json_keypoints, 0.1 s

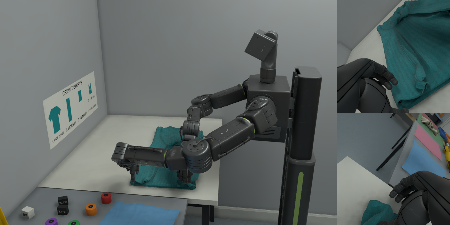R 342 256 54, -1 -8 -100, 4 100 -8, 42, tips 13 12 104, 18 66 105, 3 66 105, -10 67 102, -23 69 92. L 574 290 49, 1 -10 -99, -15 98 -10, 42, tips 12 -12 104, 18 -67 105, 3 -67 105, -10 -67 102, -23 -68 92. Base. Camera 105 1427 775, 25 -91 -34, -97 -25 -3
{"right": {"points": [342.5, 265.7, 173.5, 340.4, 224.9, 56.5, 343.0, 286.4, 51.3], "thumb": [12.7, 12.0, 104.3], "index": [17.8, 66.3, 105.5], "middle": [3.4, 66.5, 105.4], "ring": [-10.5, 66.8, 102.2], "little": [-23.1, 68.9, 91.5]}, "left": {"points": [572.3, 301.9, 168.4, 569.2, 320.2, 45.8, 578.5, 259.4, 52.1], "thumb": [12.5, -12.2, 103.9], "index": [17.6, -66.6, 105.1], "middle": [3.5, -66.8, 105.1], "ring": [-10.1, -66.6, 102.5], "little": [-22.8, -68.5, 91.6]}, "base": [0.0, 0.0, 0.000]}

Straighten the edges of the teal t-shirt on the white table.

{"right": {"points": [341.4, 270.9, 170.5, 339.7, 230.4, 53.4, 342.0, 292.0, 48.4], "thumb": [12.7, 12.0, 104.6], "index": [17.7, 66.2, 105.7], "middle": [3.4, 66.6, 105.4], "little": [-22.7, 68.4, 91.2]}, "left": {"points": [572.2, 301.1, 168.8, 569.0, 319.5, 46.3, 578.4, 258.5, 52.6], "thumb": [12.6, -12.1, 103.9], "index": [17.5, -66.7, 104.9], "middle": [3.5, -66.9, 105.0], "ring": [-10.1, -66.8, 102.5], "little": [-22.8, -68.7, 91.6]}}
